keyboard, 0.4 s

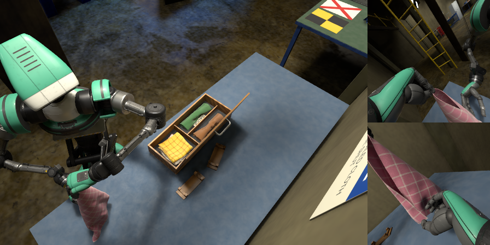R -421 1151 362, 97 24 0, 0 -1 -100, 27, tips 15 26 125, 21 68 125, 4 67 125, -13 68 121, -28 71 110. L -388 890 309, -33 94 -9, 90 34 27, 0, tips 13 -47 123, 23 -47 125, 4 -46 125, -12 -47 122, -27 -49 109. Base. Camera 2069, 2 82 57, 100 -2 0

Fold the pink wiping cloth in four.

R> d12
